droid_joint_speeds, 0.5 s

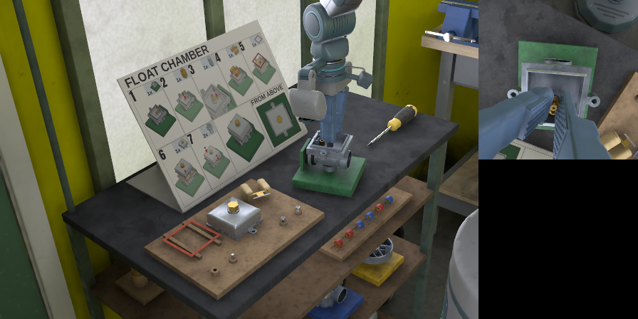R joints 28 38 104 0 38 -26, 508 -255 110, -1 0 -100, 3 100 0, 8. Torso joints 262. Base. Camera 19 759 745, 50 -69 -52, -83 -55 -7

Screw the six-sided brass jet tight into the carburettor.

[0.00, 0.02, -0.04, 0.00, 0.02, 2.18, 0.93, 0.000, 0.000, 0.000, 0.000]
